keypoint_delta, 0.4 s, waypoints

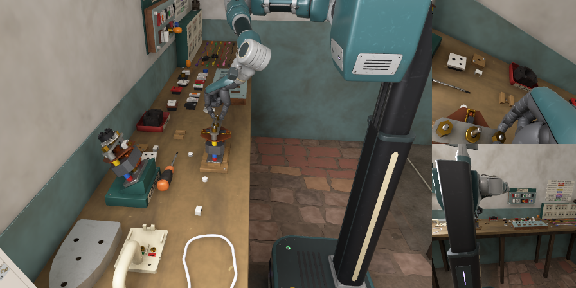R 4 440 919, 0 100 -2, -90 1 44, 3, tips 15 33 124, 16 59 124, 6 44 67, -10 40 59, -21 41 54. Base. Camera 1375, 0 51 86, 100 0 0

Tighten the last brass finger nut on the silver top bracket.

R499501498488500498515499512t500499500i500499500m500500500r500500500l500500500
